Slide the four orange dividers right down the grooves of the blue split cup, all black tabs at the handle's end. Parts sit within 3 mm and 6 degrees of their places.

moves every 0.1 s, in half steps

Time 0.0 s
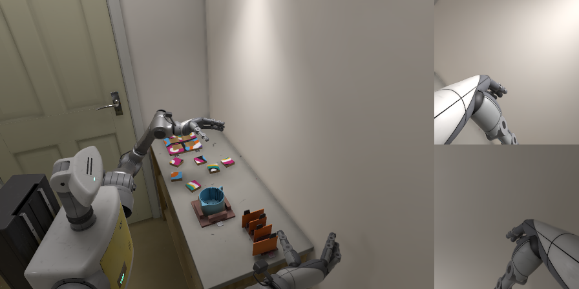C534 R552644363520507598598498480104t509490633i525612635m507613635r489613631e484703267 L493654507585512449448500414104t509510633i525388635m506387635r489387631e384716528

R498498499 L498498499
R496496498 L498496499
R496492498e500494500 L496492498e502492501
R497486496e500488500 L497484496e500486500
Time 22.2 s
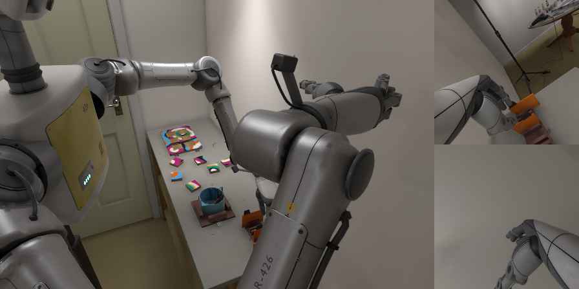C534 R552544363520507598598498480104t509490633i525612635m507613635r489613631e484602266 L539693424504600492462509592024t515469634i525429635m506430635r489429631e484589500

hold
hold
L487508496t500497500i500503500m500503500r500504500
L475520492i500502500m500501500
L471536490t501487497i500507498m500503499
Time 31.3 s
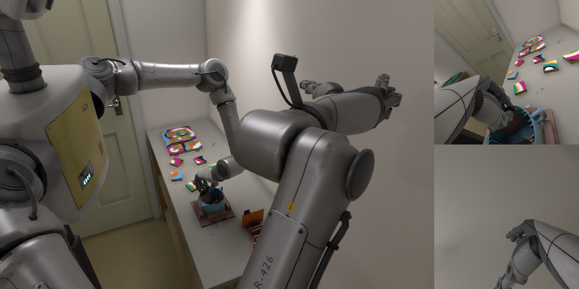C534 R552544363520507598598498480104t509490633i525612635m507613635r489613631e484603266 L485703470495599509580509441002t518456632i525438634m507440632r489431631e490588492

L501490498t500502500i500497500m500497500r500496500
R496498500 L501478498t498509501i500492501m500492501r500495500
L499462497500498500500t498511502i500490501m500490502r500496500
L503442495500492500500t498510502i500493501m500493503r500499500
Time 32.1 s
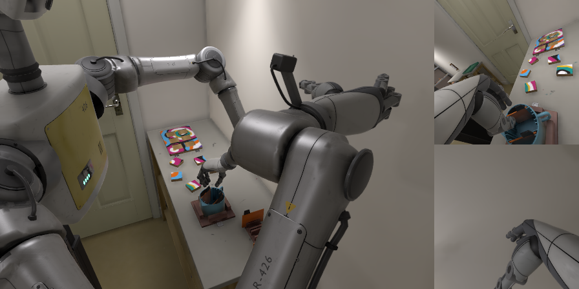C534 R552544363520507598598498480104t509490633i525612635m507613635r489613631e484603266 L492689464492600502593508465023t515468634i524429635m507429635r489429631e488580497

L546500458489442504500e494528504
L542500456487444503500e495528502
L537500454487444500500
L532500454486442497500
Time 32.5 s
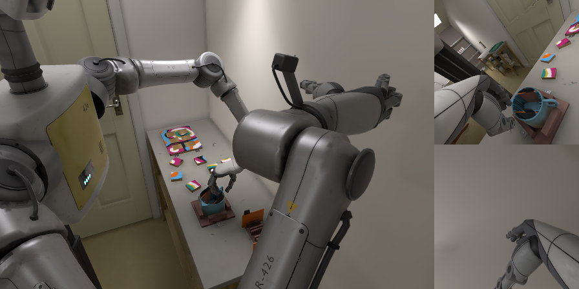C534 R552544363520507598598498480104t509490633i525612635m507613635r489613631e484602266 L501689454492599490600509504024t515469634i524429635m507429635r489429631e486585499

L526502453487442496500
L524502452487442496500
L525500450487442494500
L529500452487442494500
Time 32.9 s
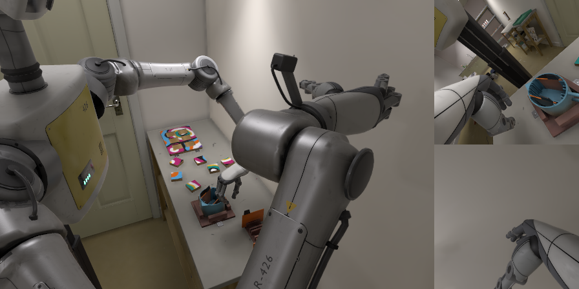C534 R552544363520508598598498480104t509490633i525612635m507613635r489613631e484603266 L508689443501598480589508544024t515469634i524429635m507429635r489429631e481590503

L532500454488442492500
L540500455489442490500
L548500457489442490500
L554500460492442489500
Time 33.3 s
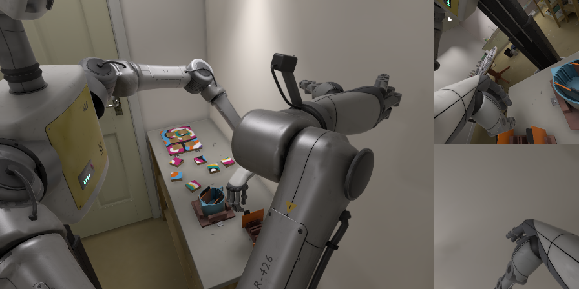C534 R552544363520507598598498480104t509490633i525612635m507613635r489613631e484603266 L518689433516596477564507576024t515469634i524429635m507429635r489429631e476594508

L555500461492442489500
L555500458493442487500
L552502459493442487500
L547500454496442487500
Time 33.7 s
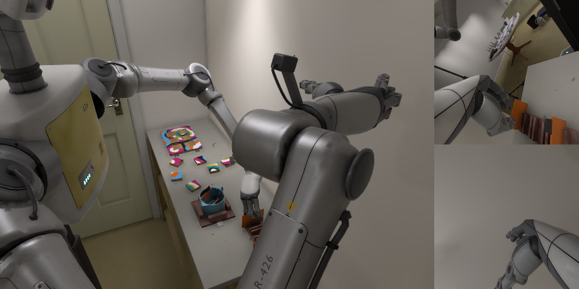C534 R552544363520507598598498480104t509490633i525612635m507613635r489613631e484603266 L531690425531594484528507596024t515469634i524429635m507429635r489429631e474598509

L542500452498442486500
L540500451499442484500
L539500450499444484500
L537504454500450487500
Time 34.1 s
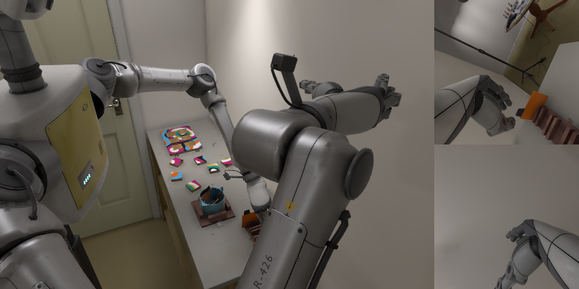C534 R552544363520507598598498480104t509490633i525612635m507613635r489613631e484603266 L540690416544590499488507599024t515469634i524429635m507429635r489429631e479597503

L529510461501458489500e543500445
L517520475501472494500e524518461
L506524487500484496500e508528475
L499516497
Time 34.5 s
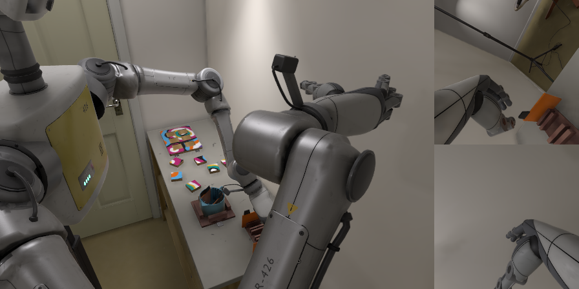C534 R552544362520507598598498480104t509490633i525612635m507613635r489613631e484603266 L544694411546588507471507595024t515469634i524429635m507429635r489429631e485598495

hold
L497500501
hold
L498502499i500501500m500501500r500502500
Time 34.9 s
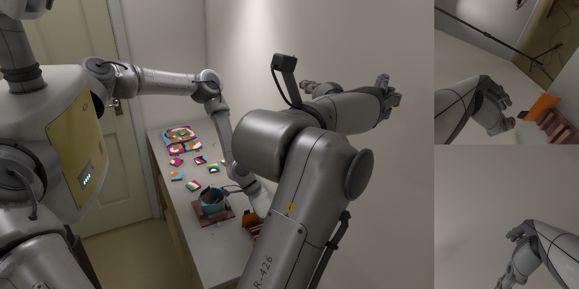C534 R552544363520507598598498480104t509490633i525612635m507613635r489613631e484603266 L544694411547588507471508595024t515469634i524429635m507429635r489429631e485599495

L498512499t500497500i500504500m500504500r500504500
L497524501
L497538501
L497542501t500498500
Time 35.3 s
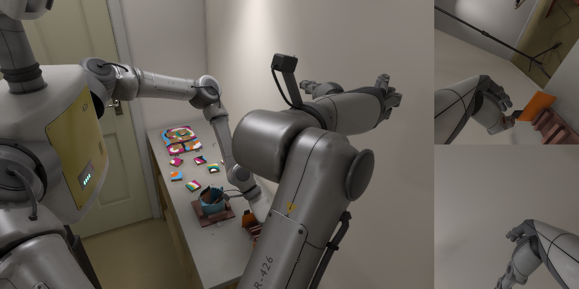C534 R552544363520507598598498480104t509490633i525612635m507613635r489613631e484603266 L544701411547588507471508595017t516466634i524433635m507433635r489433631e483604494

L496538503t501491498i500505499m500502499
L499526502t500500501i500501500m500501500
L498512499t500497500i500502500
L498502499t500493498i499504499m499503500
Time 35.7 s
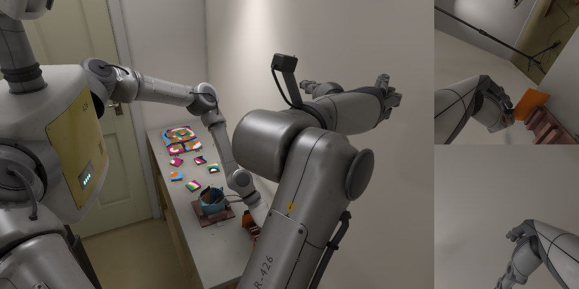C534 R552544363520507598598498480104t509490633i525612635m507613635r489613631e484603266 L544706411547588507471508595012t516463634i524435635m507434635r489433631e481611493

Lt500502500i500499500m500500501
hold
Li501496501
Lm500499500
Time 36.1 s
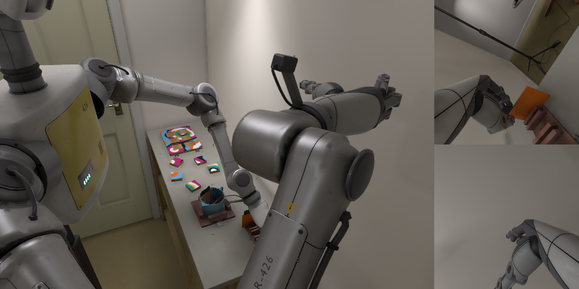C534 R552544363520507598598498480104t509490633i525612635m507613635r489613631e484603266 L544706411547588507471508595015t516465634i525434635m507434636r489433631e481611493

hold
Lt503481496i499513495m499512494
Lt504477493
Lt504478493i498513495m499512494
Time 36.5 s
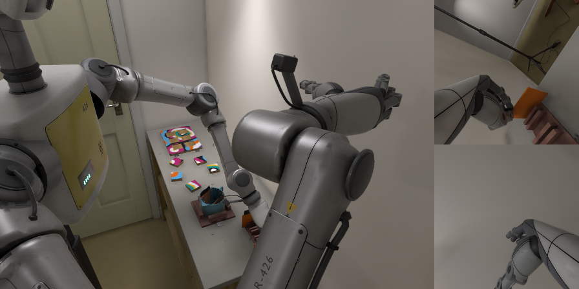C534 R552544363520507598598498480104t509490633i525612635m507613635r489613631e484603266 L544706411547588507471508595000t518456633i525441633m506441632r489433631e481611493

Lt505475489i498512494m499512493
Lt505474488
hold
hold
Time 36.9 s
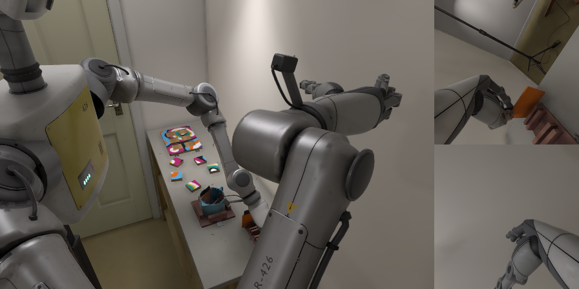C534 R552544363520507598598498480104t509490633i525612635m507613635r489613631e484603266 L544706411547588507471508595000t518455633i525441633m504442631r489433631e481611493

Li497513494
hold
hold
hold
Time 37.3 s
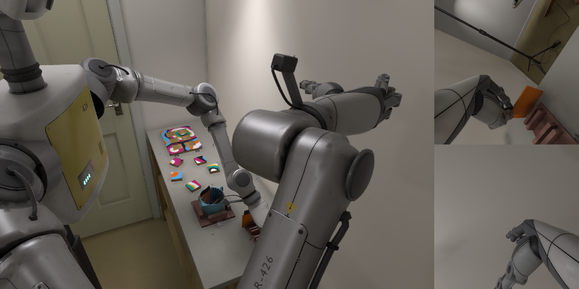C534 R552544363520507598598498480104t509490633i525612635m507613635r489613631e484603266 L544706411547588507471508595000t518455633i524440633m504443631r488433631e481611493

hold
L497496501
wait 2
L498498499
hold
L498494499
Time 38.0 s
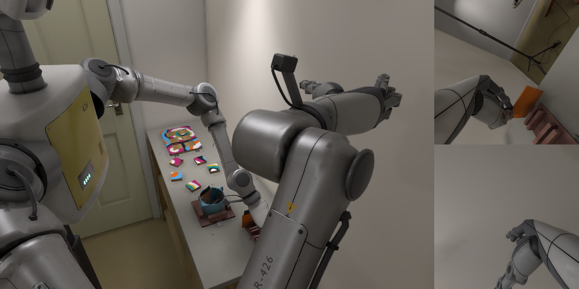C534 R552544363520507598598498480104t509490633i525612635m507613635r489613631e484603266 L544706411547588507471508595000t518455633i524440633m504443631r488433631e481611493

L497480501
L497462501
L498440499
L497426501e525428508
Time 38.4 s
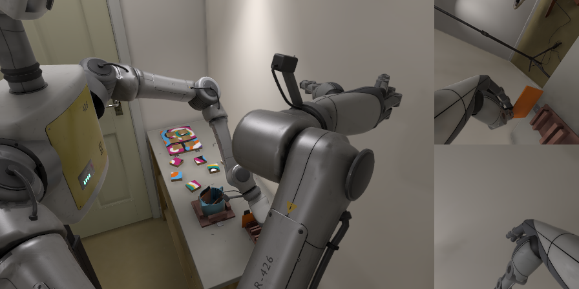C534 R552544363520507598598498480104t509490633i525612635m507613635r489613631e484603266 L544698411547588507471508595000t518455633i524440633m504443631r488433631e483604495

L496418504e524416510
L490416511500498500500e516418513
L477422524500492500500e502422523
L459432542500486500500e487430536
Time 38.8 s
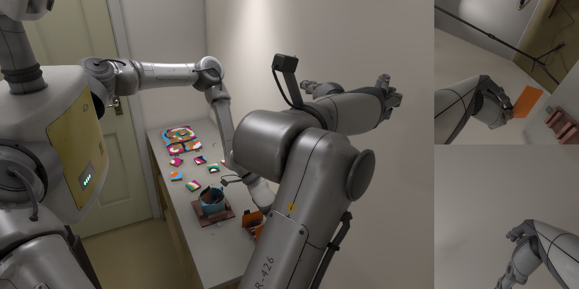C534 R552544362520507598598498480104t509490633i525612635m507613635r489613631e484603266 L542681414547588508468508595000t518455633i524440633m504443631r488433631e486586499

L443454561499480502500
L433476571499478502500
L427492580499476502500
L426498581500474500500e443498556
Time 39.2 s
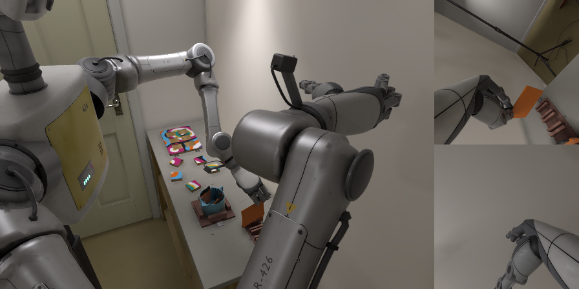C534 R552544363520507598598498480104t509490633i525612635m507613635r489613631e484603266 L529675428544588515454508588000t518455633i524440633m504443631r488433631e476580511

L427500582500474500500e444496548
L427502580501474503500
L427500580501474503500
L426500581502474501500
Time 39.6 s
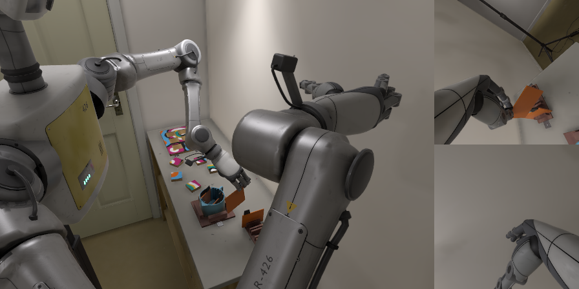C534 R552544363520507598598498480104t509490633i525612635m507613635r489613631e484603266 L513675446540589523438508578000t518455633i524440633m504443631r488433631e462579522

L426500581500474500500e429492543
L427502578499474502500e433490536
L437508567499478502500e442496527
L449518553502484501500e460502518
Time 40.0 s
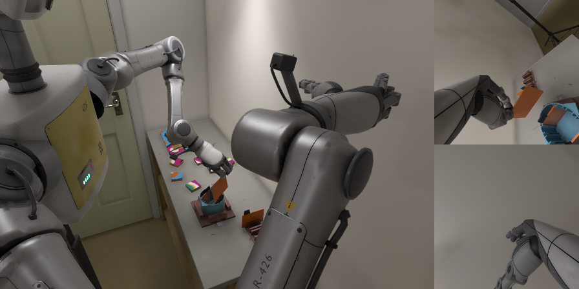C534 R552544363520507598598498480104t509490633i525612635m507613635r489613631e484603266 L498676463535589529425508565000t518455633i524440633m504443631r488433631e447577531

L470526532502490501500
L487528512
L497518501
hold
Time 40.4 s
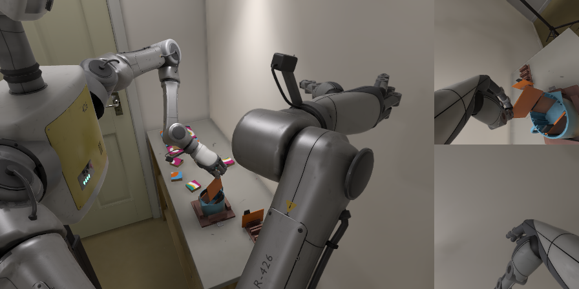C534 R552544363520508598598498480104t509490633i525612635m507613635r489613631e484603266 L495681467533589531422508562000t518455633i524440633m504443631r488433631e444580532

hold
hold
hold
L499504497504502509500
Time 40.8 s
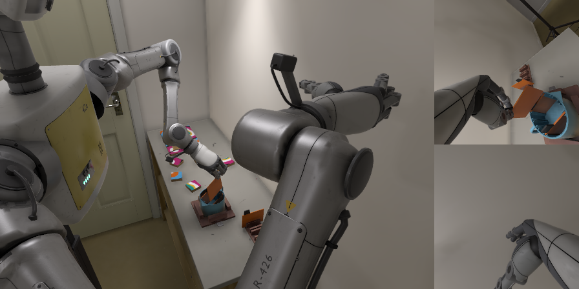C534 R552544363520508598598498480104t509490633i525612635m507613635r489613631e484603266 L494681467533589531422508562000t518455633i524440633m504443631r488433631e444580532

L502508496507504517500
L504510497508504520500
L504508497507504517500
L499508497
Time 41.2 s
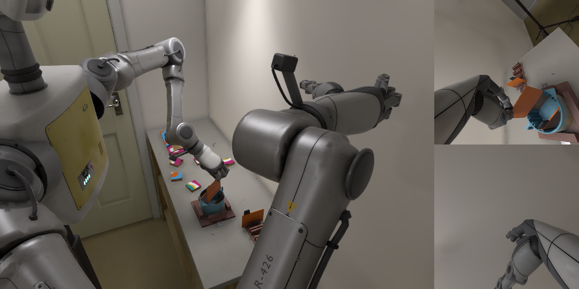C534 R552545363520508598598498480104t509490633i525612635m507613635r489613631e484603266 L495684467523591535423494564000t518455633i524440633m504443631r488433631e449578530

L496510498
L497508501502500501500
L497506501
L498504499500500500500
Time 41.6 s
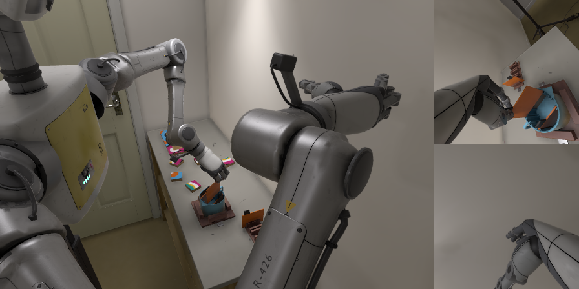C534 R552544363520508598598498480104t509490633i525612635m507613635r489613631e484603266 L495686467521591536424492564000t518455633i524440633m504443631r488433631e450579529

hold
hold
hold
L498492499
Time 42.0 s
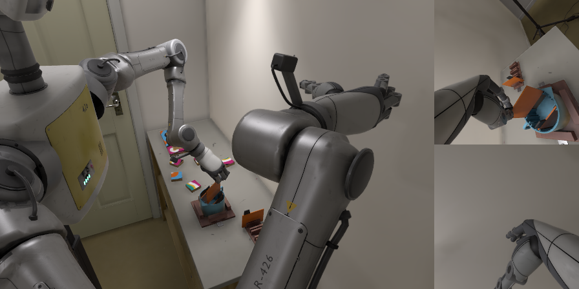C534 R552544363520508598598498480104t509490633i525612635m507613635r489613631e484603266 L495686467521591536424493564000t518455633i524440633m504443631r488433631e450579529

L498486499
hold
L500498500502500501500
L500502500e500506500
